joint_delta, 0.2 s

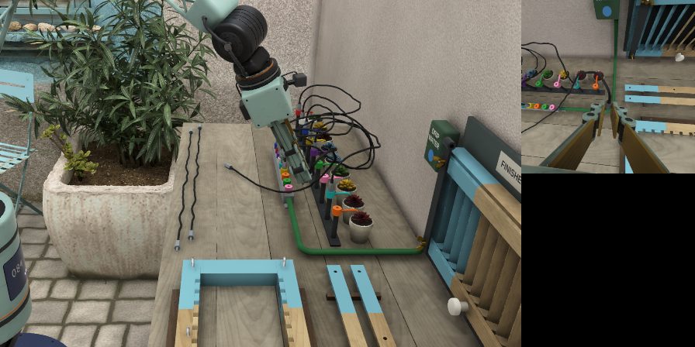R joints 13 23 106 22 29 -26, 848 -127 236, 43 9 -90, -5 -99 -12, 14. Torso joints 38. Base. Camera 659 -1165 756, 9 89 -45, 100 -7 5

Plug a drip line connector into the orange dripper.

R519520515697475258494 B500500500
